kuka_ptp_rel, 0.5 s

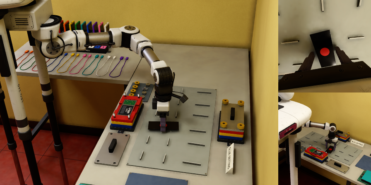R joints -34 85 95 100 96 85 -68, 734 -143 21, 0 -1 -100, 4 -100 1, 70. Torso joints 635. Base. Camera 827 -1415 929, -13 85 -51, 99 12 -4

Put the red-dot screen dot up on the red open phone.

PTP_REL {A1 -0.02, A2 -0.01, A3 0.03, A4 0.05, A5 0.01, A6 -0.01, A7 -0.03}
GRIP(51.1)
